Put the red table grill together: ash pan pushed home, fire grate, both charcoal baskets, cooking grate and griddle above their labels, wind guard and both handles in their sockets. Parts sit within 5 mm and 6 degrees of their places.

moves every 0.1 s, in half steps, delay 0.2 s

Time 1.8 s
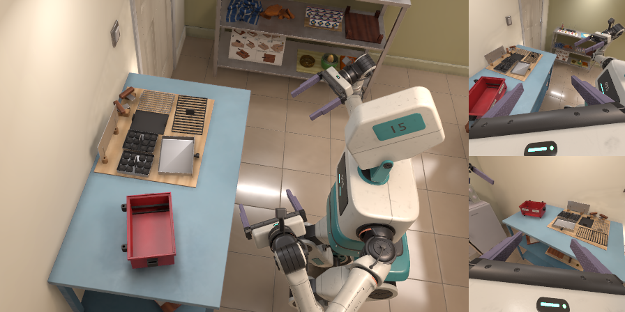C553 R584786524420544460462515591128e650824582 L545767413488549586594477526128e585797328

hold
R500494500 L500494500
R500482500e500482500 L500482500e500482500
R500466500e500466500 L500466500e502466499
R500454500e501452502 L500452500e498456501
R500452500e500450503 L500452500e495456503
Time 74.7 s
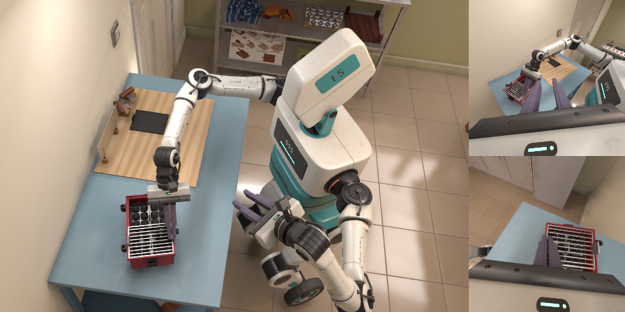C553 R478826410509582443401500483002e491762520 L525747402447549569569477569030e602777347

R500500500498500501500
hold
hold
hold
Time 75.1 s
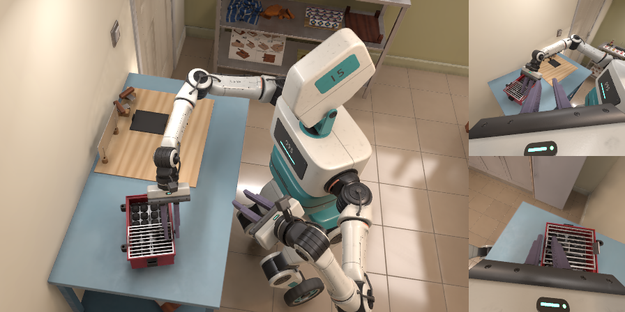C553 R478826410509581443401500483023e491763521 L525747401447549569569477569030e602777347

R500476500
R499454506500500500506
R496454530500502500500
R493468559500504500500
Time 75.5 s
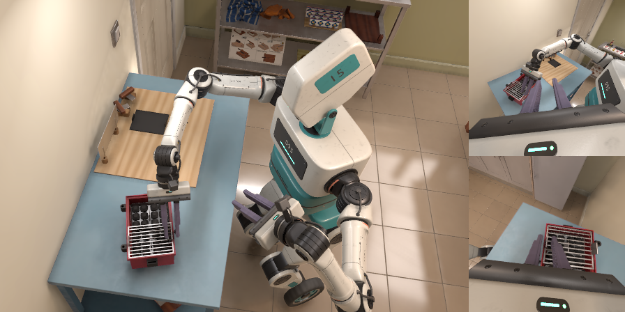C553 R478823410509581442401499483023e491762521 L525747401447549569569477569030e602777347

R488486587500504500500e499482582
R485504604502506499500e502490596
R485512609502506499500e509498602
R486512611502506499500
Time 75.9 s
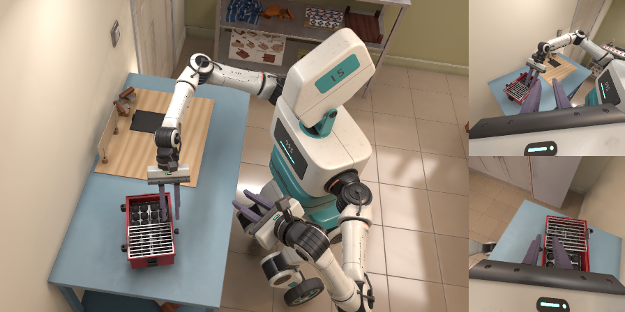C553 R476817425507581442401499486029e491757533 L525747401447549569569477569030e602777347

R487512610502506499500
R487514610502506499500
R485516609500506500500
R485516609502506499500
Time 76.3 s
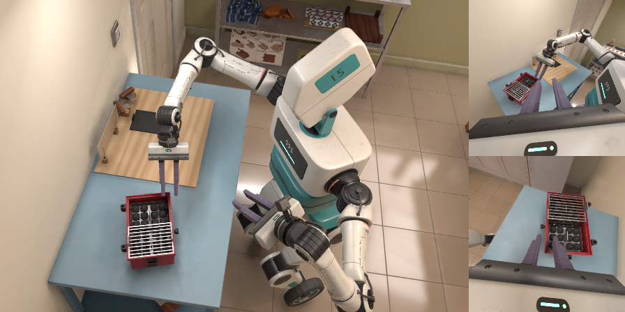C553 R473820449504581442400499492029e494758555 L525747401447549569569477569030e602777347

R487518610502506499500
R486518608502506499500e547520577
R485520609502506499500
R485518609502506499500
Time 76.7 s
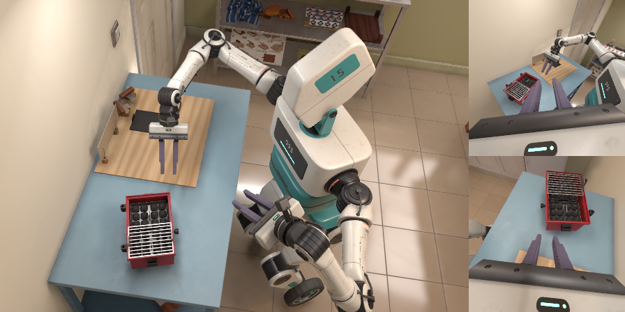C553 R469824473501581442400499497029e502764576 L525747401447549569569477569030e602777347

R487520610502506499500
R487520610502506499500
R486520608503506500500
R485520609503506500500
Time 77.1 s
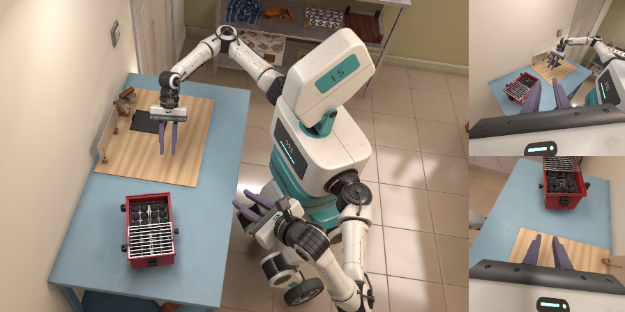C553 R466828496499581442400500501029e514770591 L525747402447549569569477569030e602777347

R485520609502506499500
R486520608502506499500
R486520608500506500500
R486520608500506500500
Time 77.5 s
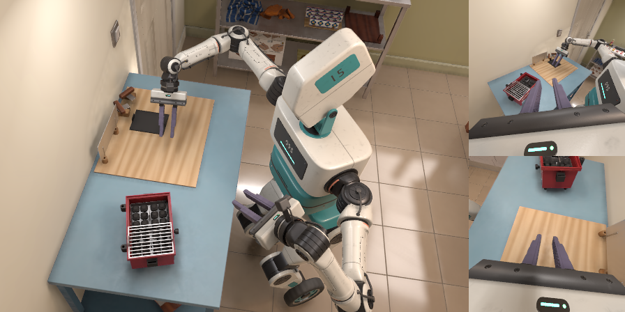C553 R463832520496582443400500506029e526777600 L525747402447549569569477569030e602777347

R485518606502506499500
R486516598502506499500
R491514573502506499500
R494508546
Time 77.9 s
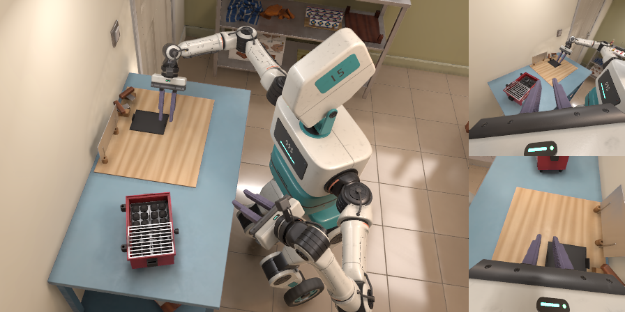C553 R459836544494582443401500511029e534780605 L525747402447549569569477569030e602777347

R497504520
hold
hold
R500500500
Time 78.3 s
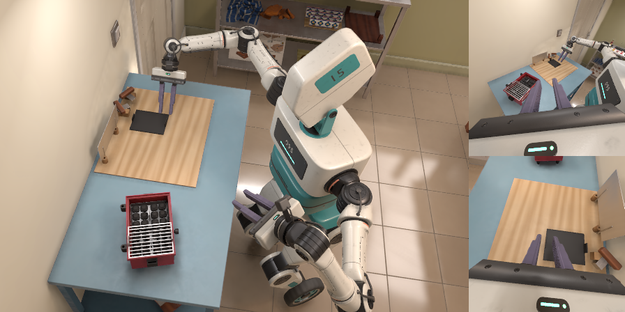C553 R458837552493582443401500513029e537781606 L525747401447549569569477569030e602777347

R500504500
R498520494501500502500
R497538490
R497550492
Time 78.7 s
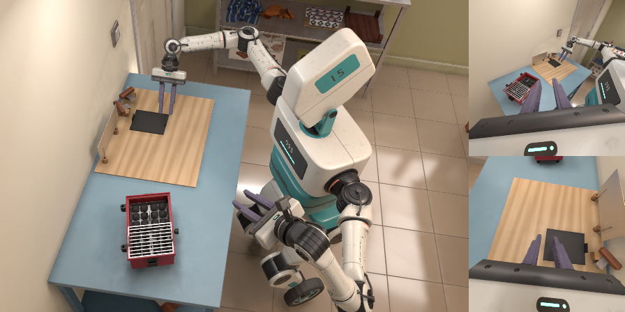C553 R458838552493582443401500513029e537781606 L525747401447549569569477569030e602777347

R499552498
R500540500
R500526500
R500512500
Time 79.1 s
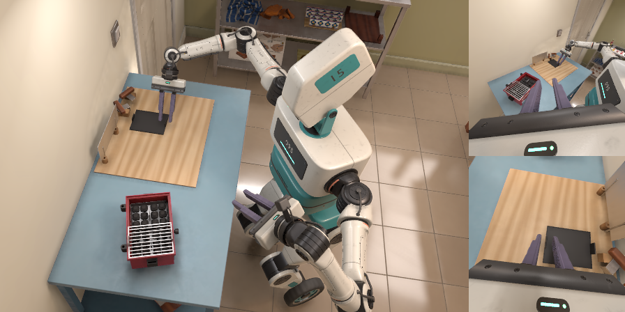C553 R458849551493582444401500512029e535780605 L525747402447549569569477569030e602777347

hold
hold
R500500500500500500470
hold
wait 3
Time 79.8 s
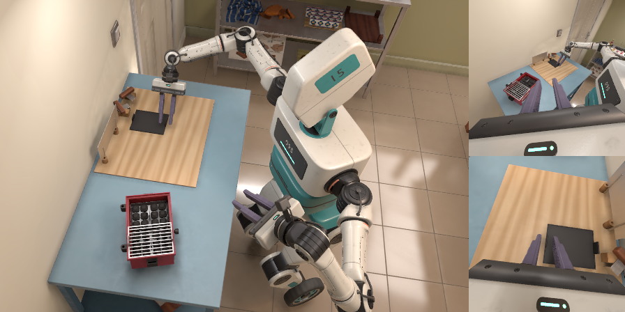C553 R458851551493582443401500513029e535780605 L525747401447549569569477569030e602777347

hold
hold
hold
R500474497
R501452487
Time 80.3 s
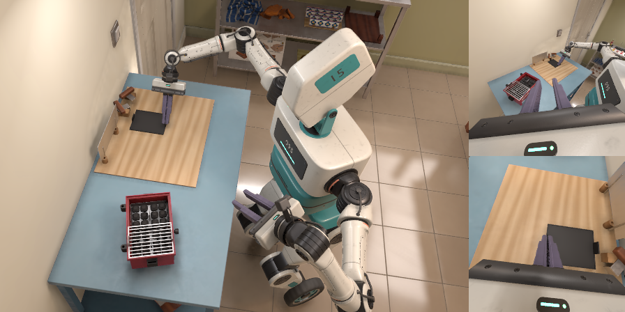C553 R458851551493582443401500512003e535780605 L525747402447549569569477569030e602777347

R502442454498496504500
R508448425498492504500
R510454407497492502500
R511460401497494502500
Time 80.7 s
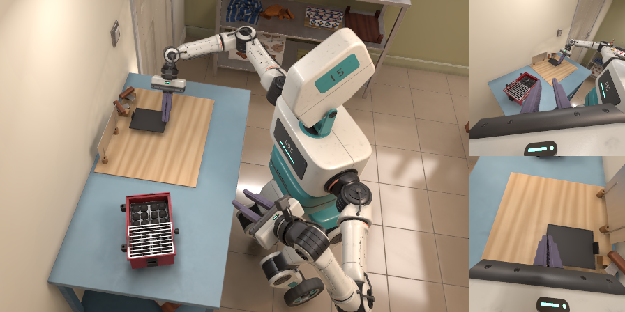C553 R458844547494582444401501512003e534780605 L525747402447549569569477569030e602777347

R514464399497492502500
R514464399496492501500
R513464397496492501500
R514466399498492501500
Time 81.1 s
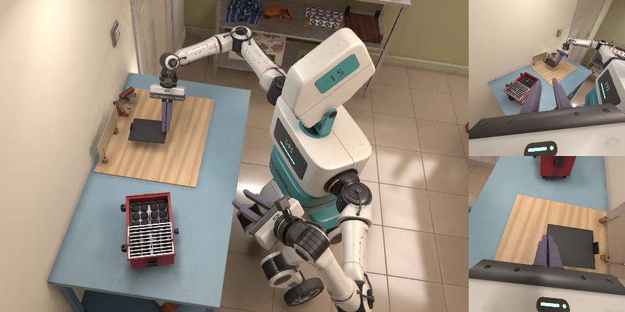C553 R461836526498582443400501506003e528778602 L525747402447549569569477569030e602777347

R512466400498492501500e452480463
R511464399497492502500e452474460
R511464399497494502500e451476456
R512466400497494502500e452476450
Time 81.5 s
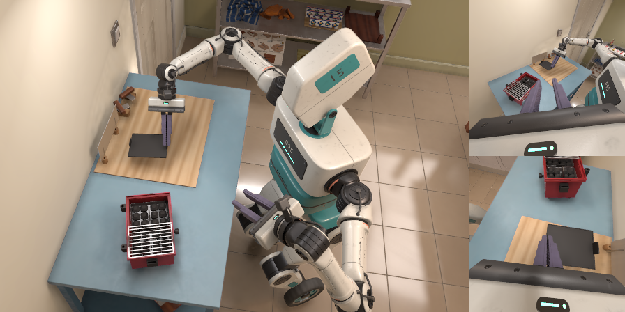C553 R465829504503581442400503500003e517775594 L525747402447549569569477569030e602777347

R514470399497492502500e453474445
R512472400496492501500
R511472399496494501500
R513474397497494502500
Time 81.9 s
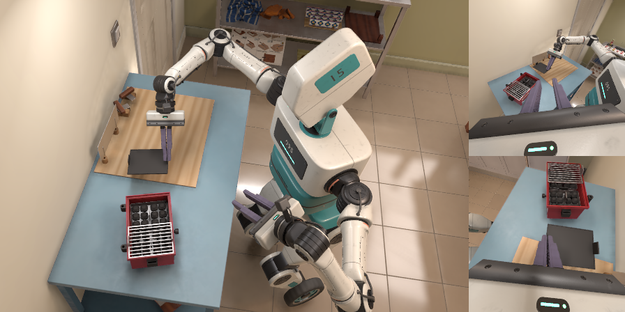C553 R468823481507580441400504494003e506769583 L525747402447549569569477569030e602777347

R513478397497492502500
R513482397497492502500e466482421
R514484402498494501500e471482418
R511486411497494502500e478486425
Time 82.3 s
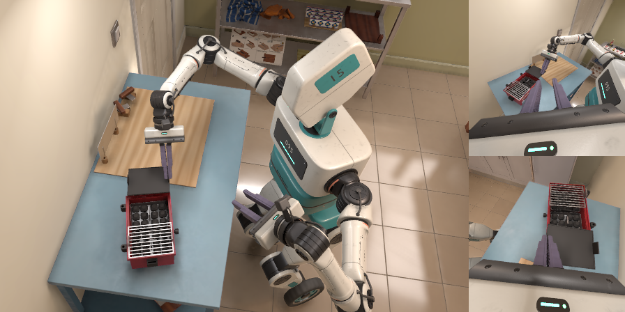C553 R471818459511579440401505488003e497765567 L525747401447549569569477569030e602777347

R507490434497496502500
R503494459497498502500
R500494483
hold
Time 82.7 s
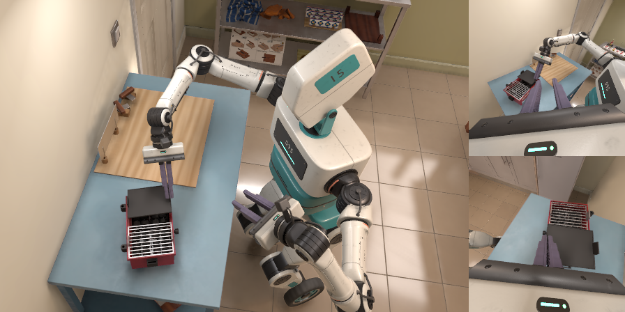C553 R474816440515579440402506484003e492763550 L525747401447549569569477569030e601777347

hold
hold
R500496500498500504500
R500502500
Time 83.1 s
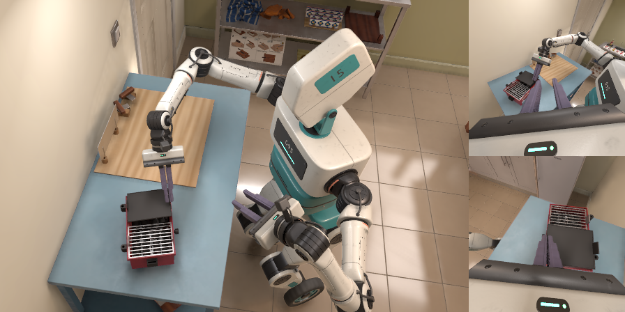C553 R474816438515578440402506483003e491763548 L525747401447549569569477569030e601777347

R500514503497498507500
R498522504
R500518503
R498514501
